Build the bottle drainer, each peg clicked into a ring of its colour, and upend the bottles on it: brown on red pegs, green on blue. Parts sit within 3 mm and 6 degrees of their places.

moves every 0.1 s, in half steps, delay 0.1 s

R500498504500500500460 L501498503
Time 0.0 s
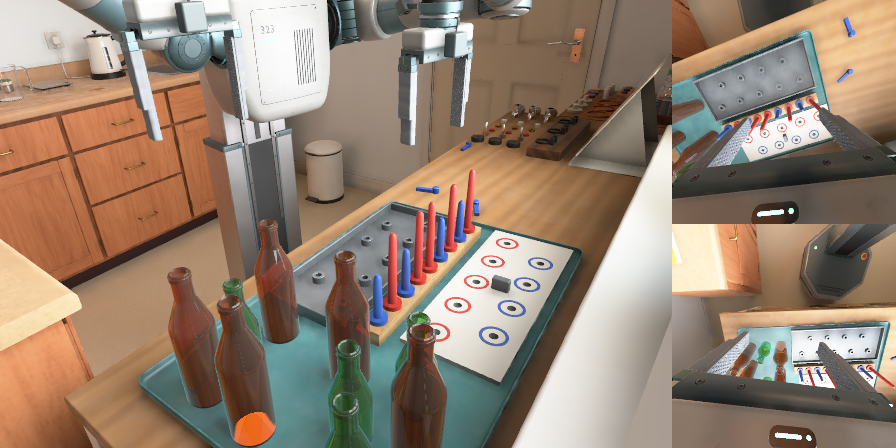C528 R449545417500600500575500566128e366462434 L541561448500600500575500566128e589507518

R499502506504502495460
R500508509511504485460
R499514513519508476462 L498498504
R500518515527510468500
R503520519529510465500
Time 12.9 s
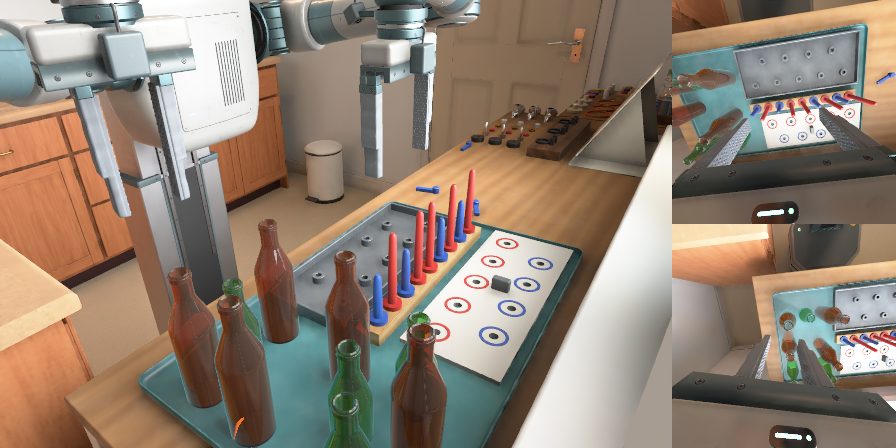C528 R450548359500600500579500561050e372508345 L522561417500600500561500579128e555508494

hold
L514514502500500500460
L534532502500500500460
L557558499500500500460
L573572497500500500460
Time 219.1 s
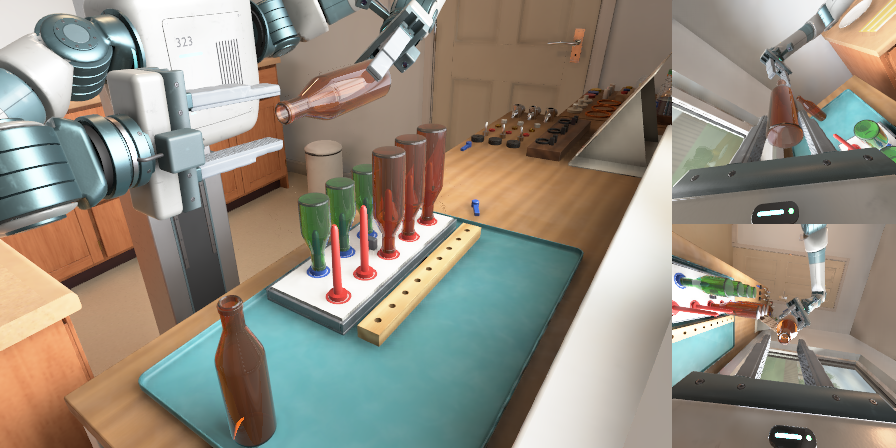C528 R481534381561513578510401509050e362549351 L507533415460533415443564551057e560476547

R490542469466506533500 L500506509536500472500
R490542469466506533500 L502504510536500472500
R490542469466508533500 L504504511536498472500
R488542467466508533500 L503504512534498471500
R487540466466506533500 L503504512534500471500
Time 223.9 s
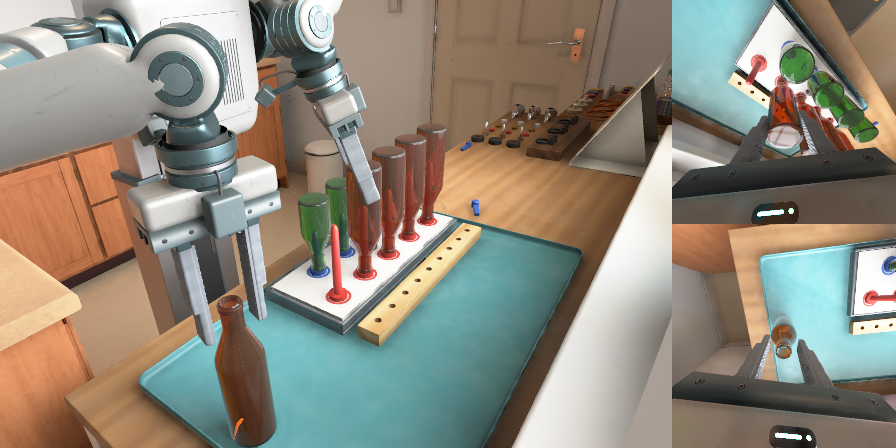C528 R469581348500600500579500562050e385529343 L510576422532595507478500597057e516458478

R501498503
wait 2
R501498503500500500460 L500508504499500502519
R501496503500500500460
R501496503500500500465
L499498502
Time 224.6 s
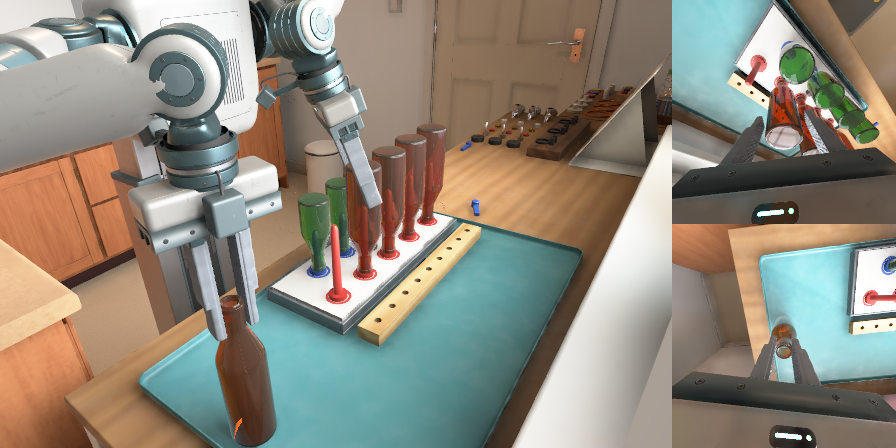C528 R469581348500600500579500562027e385529343 L510577422531595507478500598076e517459477

hold
hold
hold
hold
R499468502 L501470503497500501500
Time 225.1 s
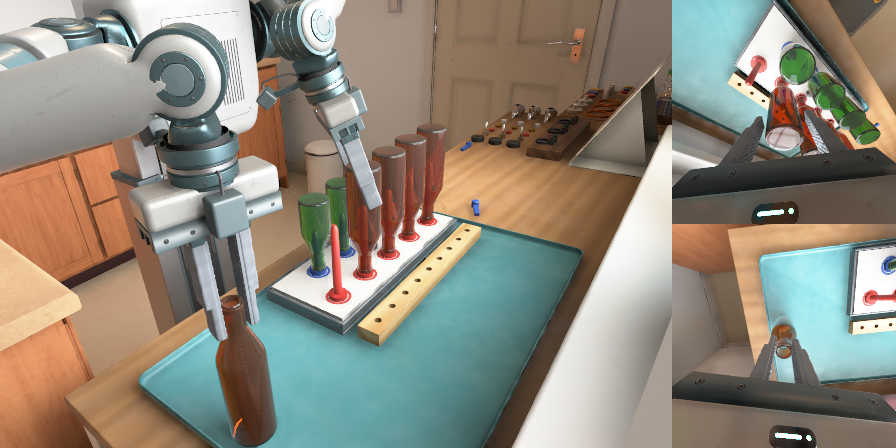C528 R469581348500600500579500562027e385529343 L510577422531595506478501597076e516458478

R501436503 L502442505494500504512
R502396505501500498500e514456497 L505420509487500510500
R503378512504500495500e507436499 L507422514480500515500e527476549
R508388526515498487500e491442500 L511430516473500521500e558470597
R514414537523496477500 L511442516467500525500
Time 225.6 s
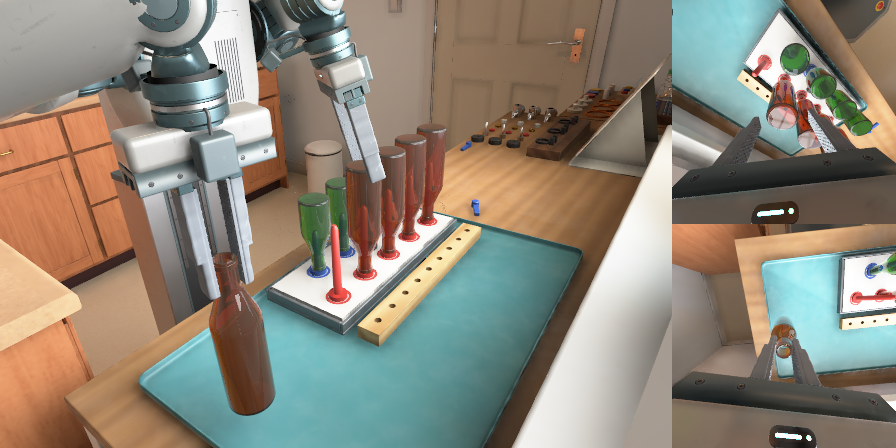C528 R470563349503600503579496562027e386519343 L511564423524597497477509597088e522451491

R518442543531494470500 L511450516466500527500
R521458546532494466500 L510458513466500527500
R521466546532494466500 L511464514467500525500
R519470546532494466500 L511466514467500525500
R520470548532494466500 L512466516467500525500
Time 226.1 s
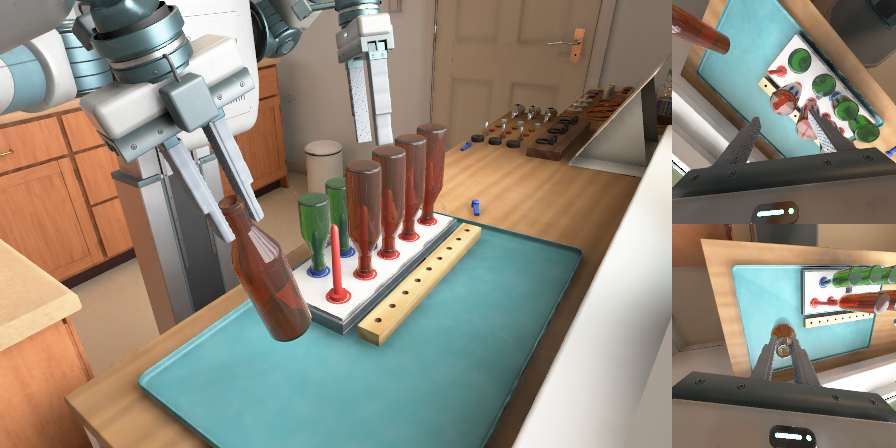C528 R474554358525593526571464560026e378521344 L513555425505596472474528592088e538451515

R518470547533494469500 L512466516466500527500e563538604
R518470547533494469500 L512466516466500527500
R519468546532494468500 L511466516467500525500
R517468545532494466500 L511464514467500525500
R517466545532494466500 L511464514467502525500
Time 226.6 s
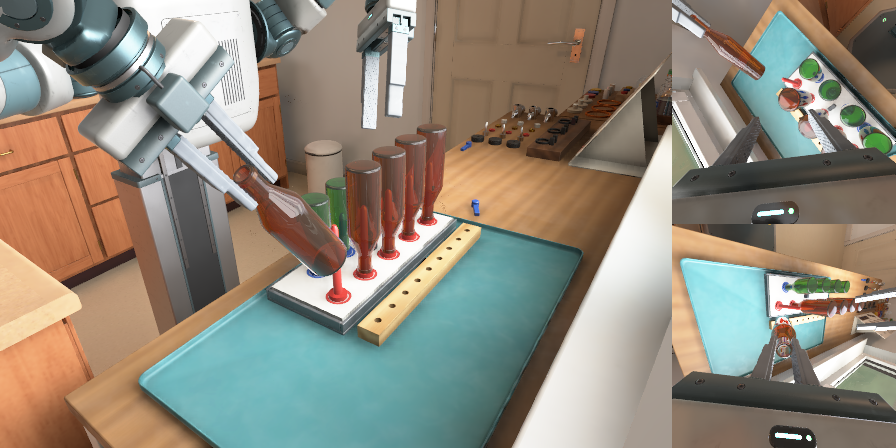C528 R478548368544576549556435551026e369526345 L516547428488586450467544583088e550460538

R515466546534494467500 L510464513466502527500
R517466547533494469500 L508466512466502527500
R517466545532494468500 L507466510466500527500
R516466544532494468500 L504468506467500525500
R515466541532496466500 L501468503467500525500e529578559
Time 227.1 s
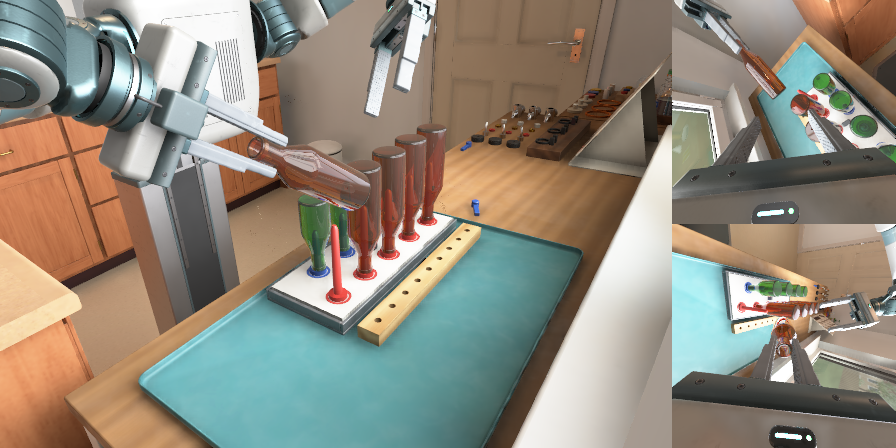C528 R482541377556549567536413534026e363532347 L518540430473567431458556571088e559476557

R512464542534494467500 L498468499467500525500e526580551
R512464542534494467500 L495472496466500527500e525584542
R512464542532494468500 L491474492466500527500
R513466541532494468500 L489478486467500525500
R511468535530494472500 L486478483468500523500
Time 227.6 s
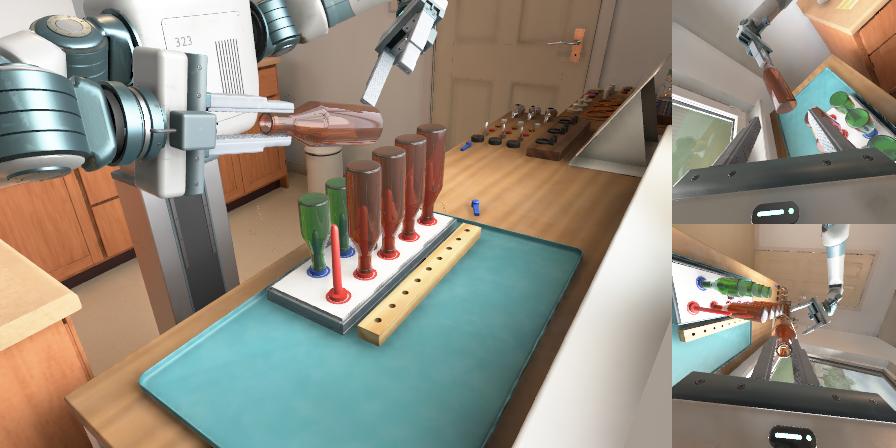C528 R485534386561517577512402512026e361540348 L517535428462542417446563556088e564493565

R508472527524496476500e512554507 L484482482471500520500
R505478519519498482500e516550507 L483488484477500518500
R501486513e510538507 L485492489484500512500
R499492508507498494500e511528505
Re510518502 L494496499
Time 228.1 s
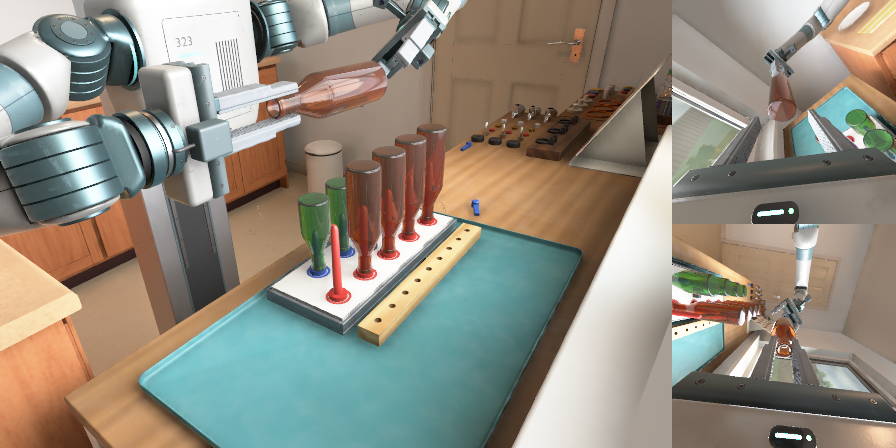C528 R486530389561500579500400500026e363548350 L515532425459524412439564546088e566505565

hold
hold
hold
hold
L486498487
L473498471
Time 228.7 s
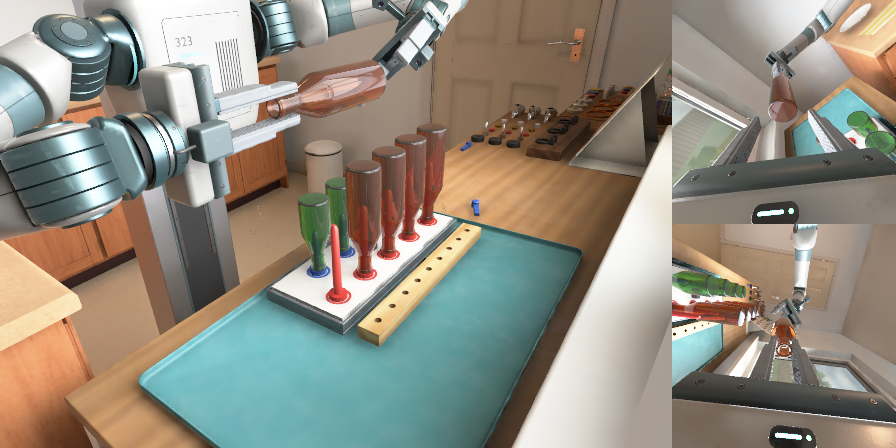C528 R486530390560500580500400500026e363549350 L514532424459524412439564546088e567504564

R498496504 L461496454
L455496448
L458496451500500500500
L464498458
L478498475
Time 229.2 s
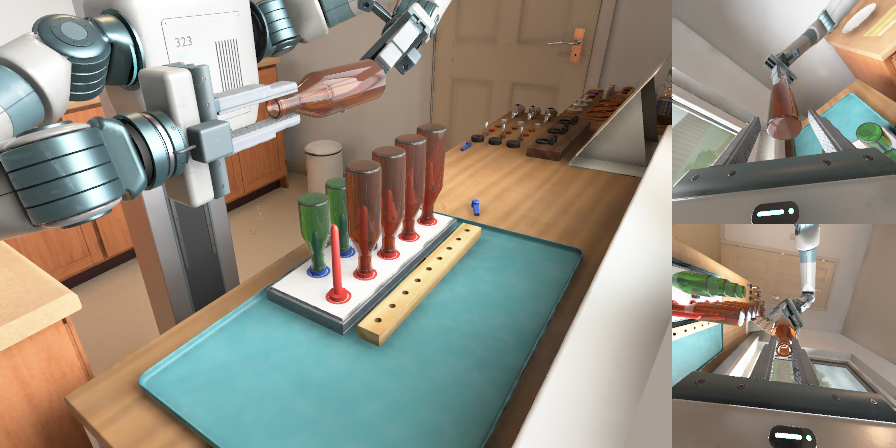C528 R486530389560500580500400500026e363549350 L506532413458524412439564546088e564486547

hold
L497498501
hold
hold
L497498503500502500460
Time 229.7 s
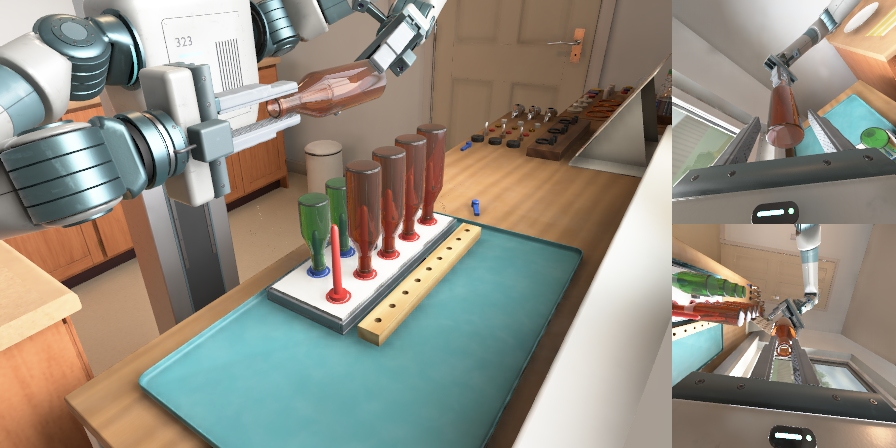C528 R486530390560500580500400500026e363549350 L505532412458524412439564546088e563484544

L498498504500502500460
L498498504500500500460
L500498504500500500490
L498498504498500499490
L498498504500500500490
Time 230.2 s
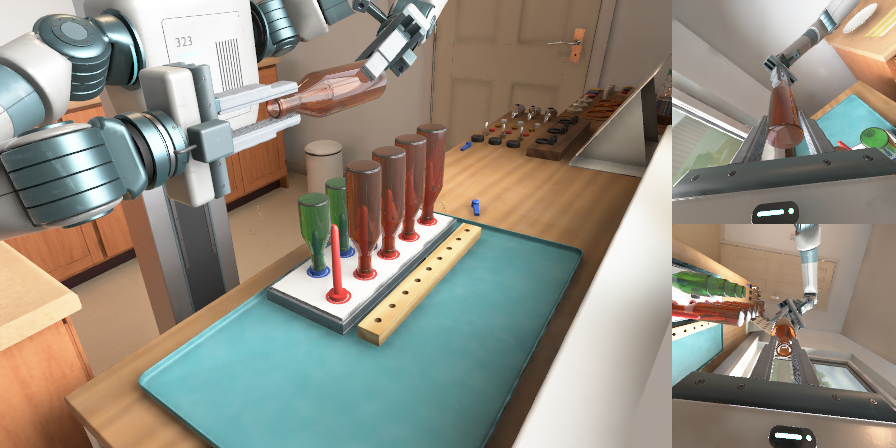C528 R486530390560500580500400500026e363549350 L505532412458524413439564547056e563485544

hold
hold
hold
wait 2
R499496502501500498524
hold
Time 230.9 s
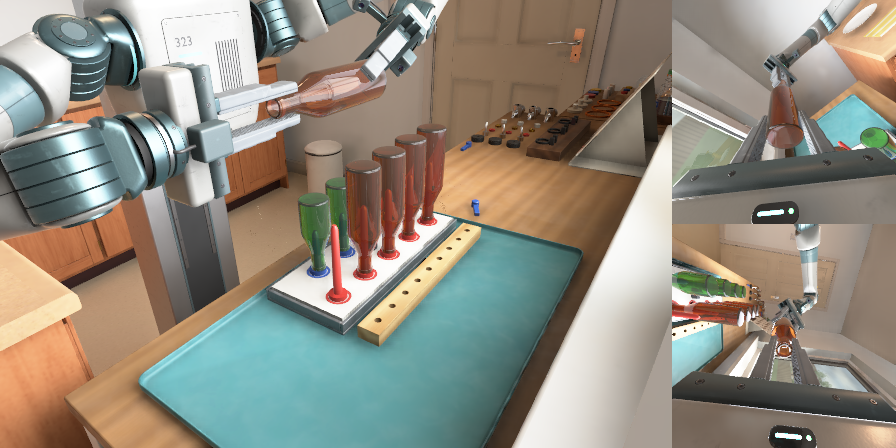C528 R486530390560500580500400500035e363549350 L505532412458524413439564547056e563485544

hold
hold
R489498491e497508503 L502496510
R471498467e488516508 L509496519
R451500442e481526513 L512498523502500496500
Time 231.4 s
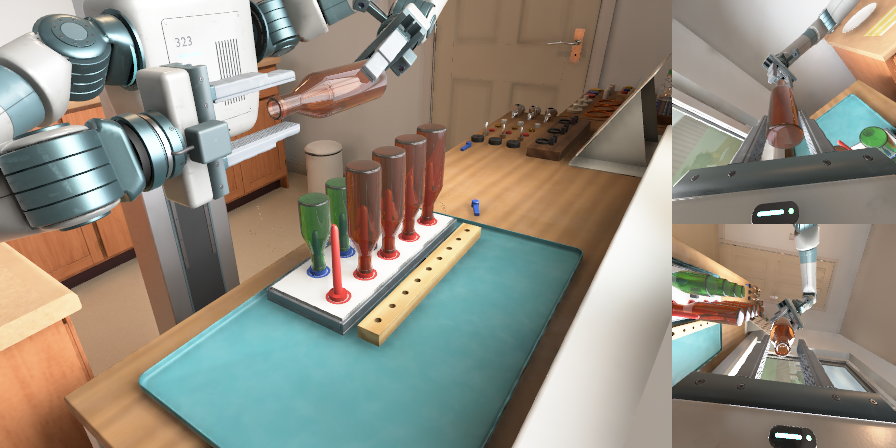C528 R484530387560499580499400499050e362550351 L505532413458525413439564547056e563485546

R434500421e479536517 L505498513508500492500
R431498417e486538516 L495500502517500486500
R437500424e494534513 L488504493527500479500
R454500445e504532511 L487504490534500473500
R473498471e510526507 L488506493536500472500
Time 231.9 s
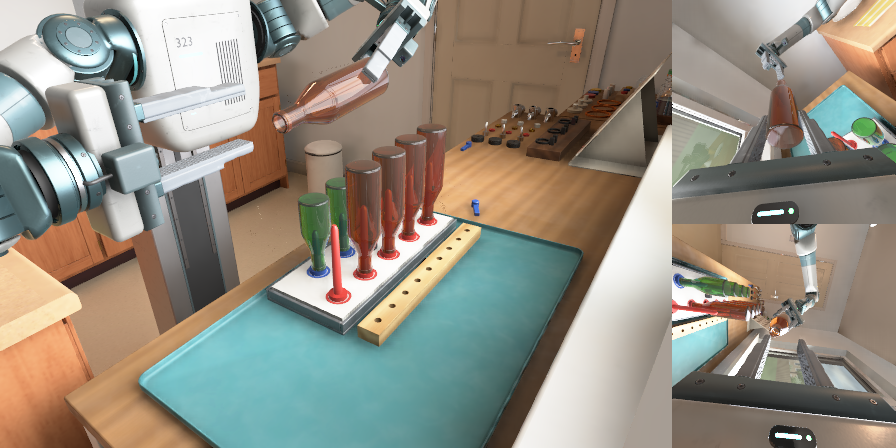C528 R472530371561499580500400499050e358556354 L505533413461541418447563557056e557471542

R489498491e514520504 L490504493536498472500
Re511512500 L491504496534498471500
L491504496534498471500
L489502495536500472500
L491500496536500472500
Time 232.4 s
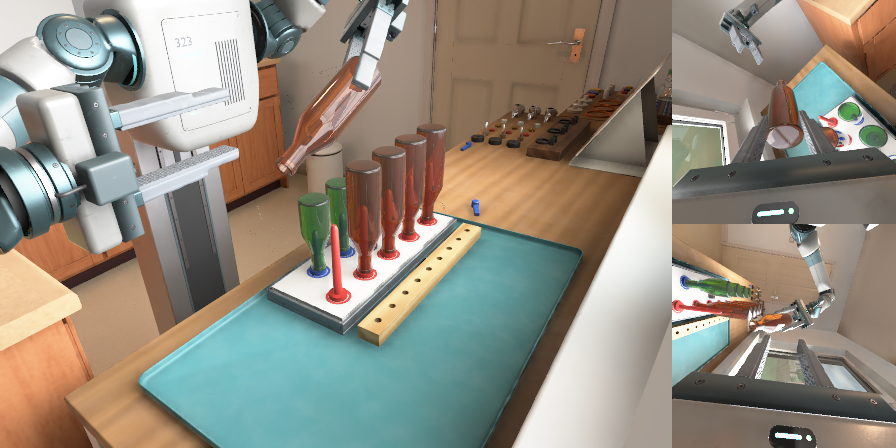C528 R470530369560499580499400499050e359558354 L503535411474570433459555573056e541450530

L491500496536500472500e433450433
L493500497534500471500
L490500498534500471500
L490500498534500471500
L490500498534500471500
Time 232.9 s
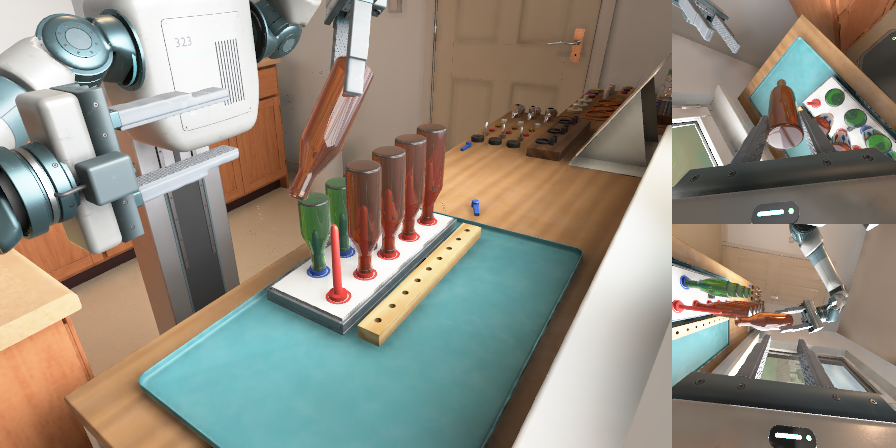C528 R470530369560499580499400499050e359558354 L501536410491589456470540586056e525440516

L493500497536500472500
L493500497536500472500
L491502496536500472500e419494412
L491502496534500471500
L491506496534500471500
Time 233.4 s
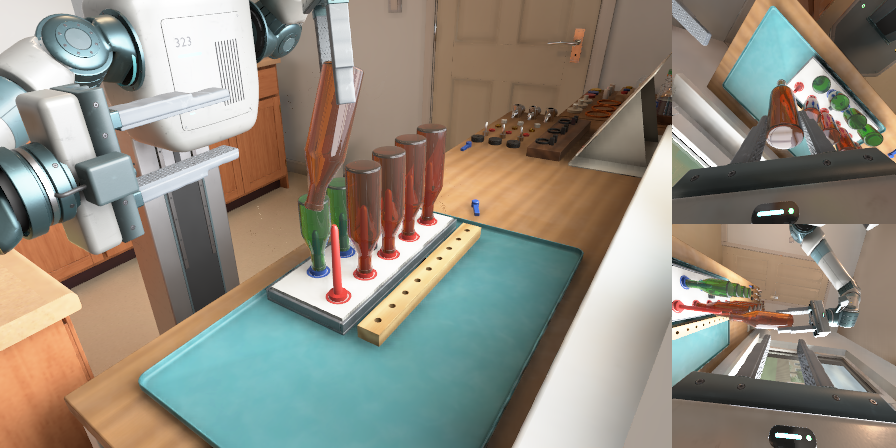C528 R470530369560499580500400499050e359558354 L500537408511598482476520595056e509437498

L491508496534498471500
L491514496533500475500e445536410
L492518494528500477500e469546421
L495518498520500485500e492546438
L498512499e504536460
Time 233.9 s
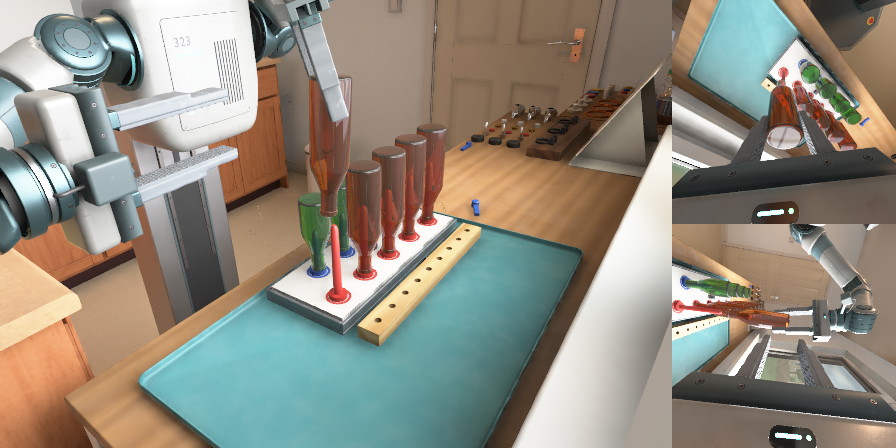C528 R470531369560499580499400499050e359558354 L498540406528596505478501597056e498444481

L499504502503500497500e511522481
L498500504e509514489
hold
hold
hold
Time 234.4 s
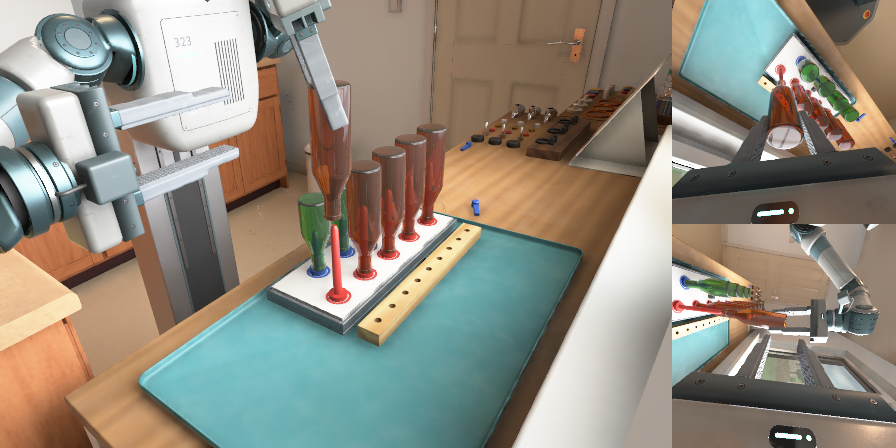C528 R470530369560499580499400499050e359558354 L498541406530595507478500597056e499446479

hold
hold
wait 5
R499498506 L498518504499500497500e509518484
L497542503500500496500e518534475
L495578502500500496500e535556461
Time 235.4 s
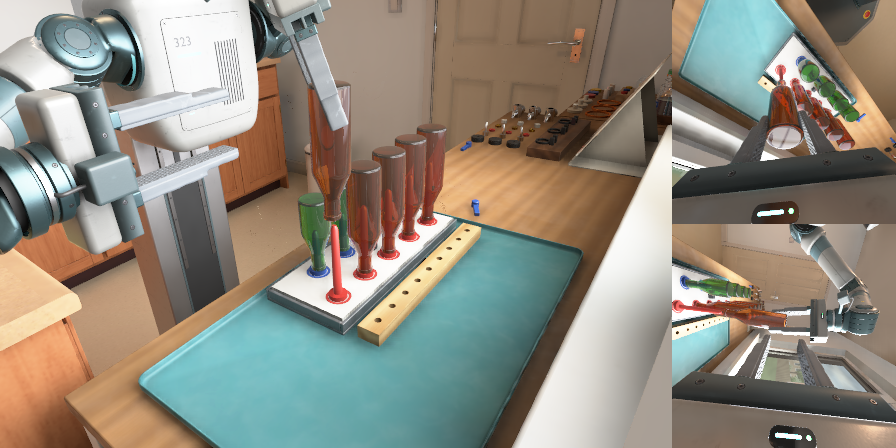C528 R470530369560499580499400499050e359558354 L498543406530595507478500597056e501448478

L497602501e540570454
R499496502 L498618504e550584452
L500620504e547588453
L498604504e536578459
L498584504e528568466
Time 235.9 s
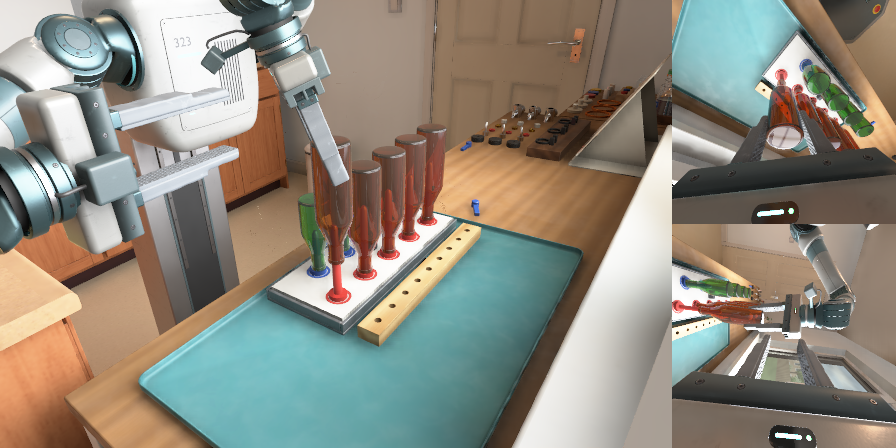C528 R470530369560499580500400499050e359558354 L498566406532595507478501597056e510463469

L498558504e524556476
L498538504e521546483
L498518504e513528490
hold
hold
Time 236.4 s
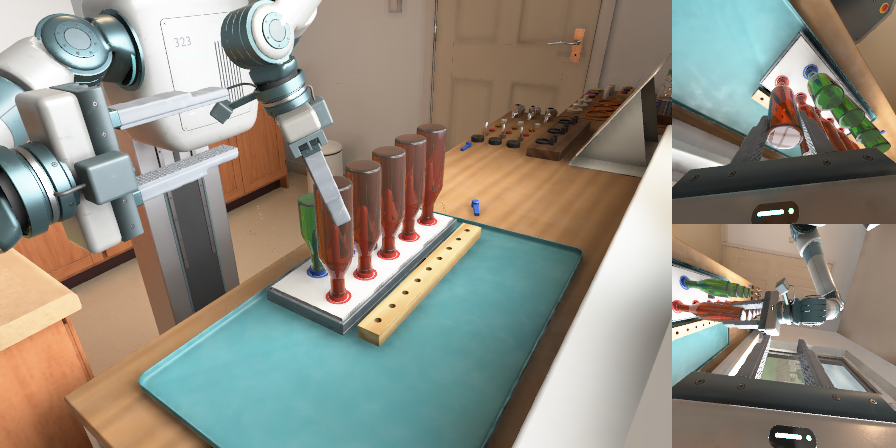C528 R470530369560499580499400499050e359558354 L497576406532594507478501597056e513471466

hold
hold
L498504504500500500519
hold
hold
hold
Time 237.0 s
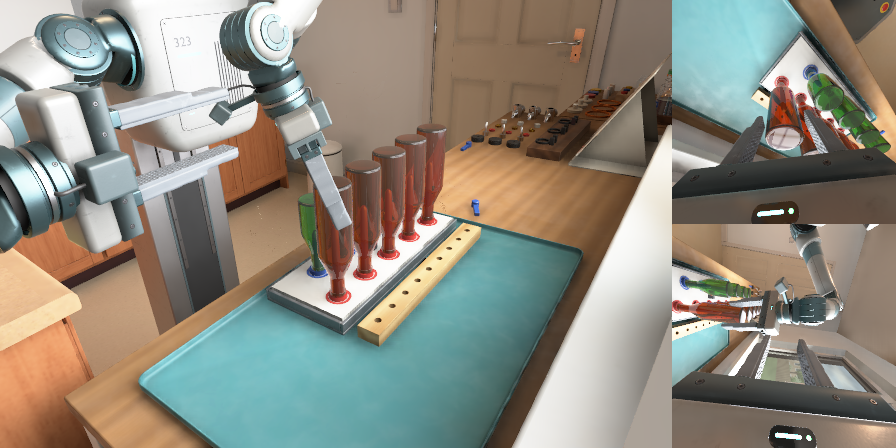C528 R470530369560499580500400499050e359558354 L497577406532594507478501597075e513471466

L500484504
L500460504
L501430503
L500406504
L506394511500500500540
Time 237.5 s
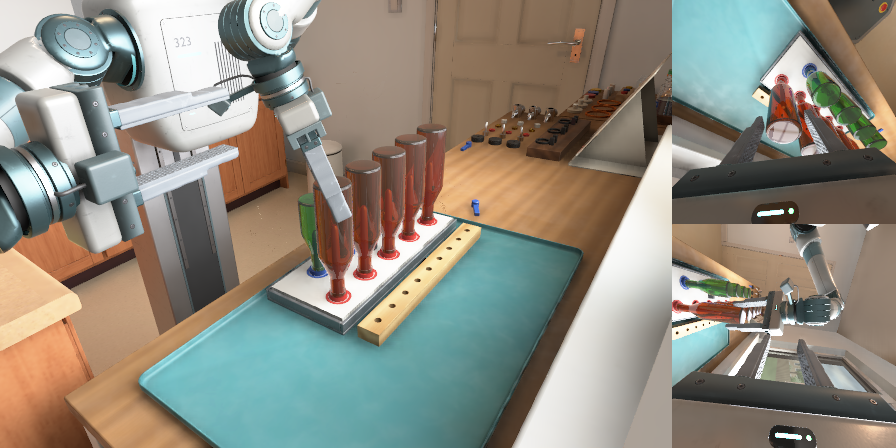C528 R470530369560499580499400499050e359558354 L497570406532594507478501597075e513466469

L511388520500500500540
L519390530500500500535e509448550
L525392537e511448555
L525402537e510454552
L521420531e508466541
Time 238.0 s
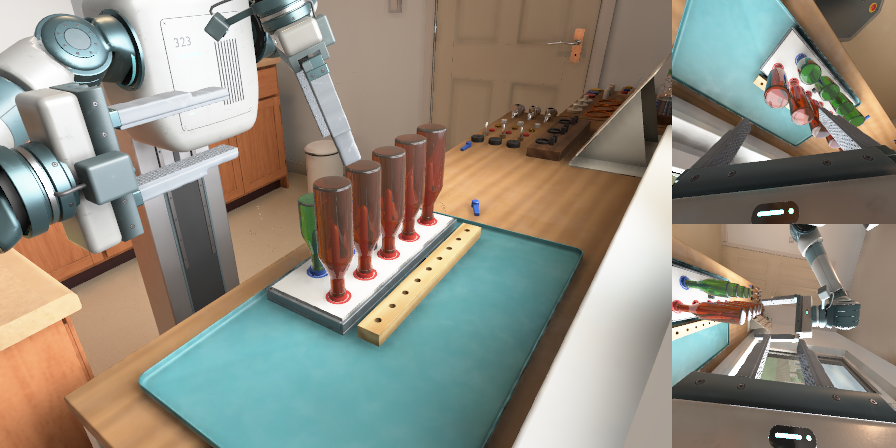C528 R470530369560499580499400499050e359558354 L501547411532594506478501598128e515455481

L514444523e504478526
L509468515e501490512
Le499498502
hold
hold
